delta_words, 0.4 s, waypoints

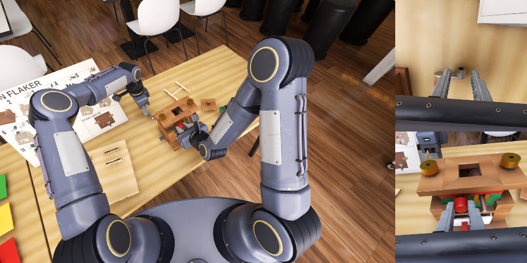R -65 629 419, -51 50 70, 81 -1 59, 22. L -259 691 563, 0 100 0, -58 0 82, 34. Base. Camera 733, 0 84 54, 100 0 0

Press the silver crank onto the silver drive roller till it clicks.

R right 1 near 2 close 22 L right 1 down 19 away 1 B500500500
